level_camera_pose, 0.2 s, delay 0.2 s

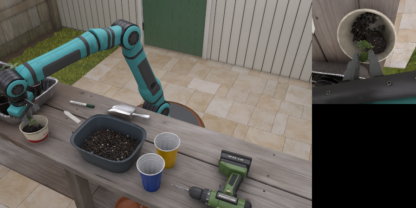R -552 829 952, -8 97 23, -28 20 -94, 19. Camera 922, -1 62 78, 100 2 0
R362707488492597523472520406019

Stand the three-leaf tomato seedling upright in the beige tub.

R362709488492597523472520406018
